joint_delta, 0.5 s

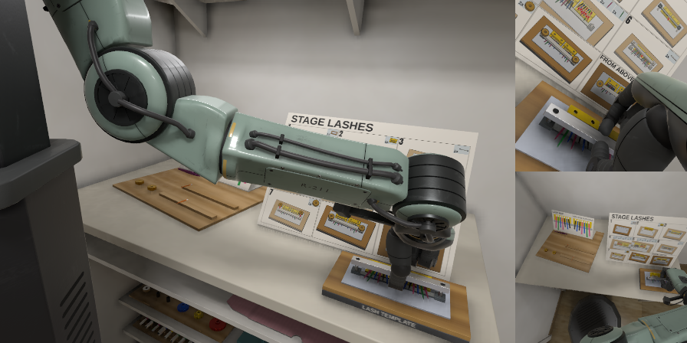R joints 104 18 63 44 -67 -78, 97 -552 41, 10 -6 -99, 79 -60 12, 2, tips 22 40 128, 24 69 131, 8 54 76, -13 51 67. Torso joints 826. Base. Camera -353 -259 384, 94 -8 -32, -8 -100 3

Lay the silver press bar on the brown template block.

R500500496501501496498t501507497i501493496m500500500r500500500 B500500500
